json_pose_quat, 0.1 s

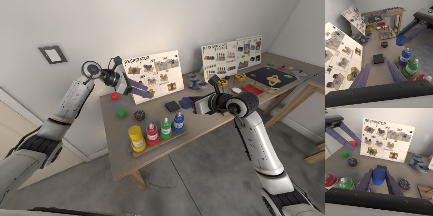R 570 -67 175, 66 49 -57, 60 -80 1, 47. L 609 134 187, 39 -69 -61, -87 -50 0, 63. Base. Head 6 45. Camera 151 8 532, 71 7 -71, 10 -99 0
{"right": {"position": [0.570, -0.067, 0.175], "rotation": [0.143, -0.841, -0.280, -0.441], "gripper": 0.047}, "left": {"position": [0.609, 0.134, 0.187], "rotation": [0.221, 0.777, -0.450, 0.380], "gripper": 0.063}, "base": [0.000, 0.000, 0.000], "head": [0.102, 0.783]}

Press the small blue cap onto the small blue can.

{"right": {"position": [0.533, -0.046, 0.191], "rotation": [0.150, -0.839, -0.291, -0.435], "gripper": 0.045}}
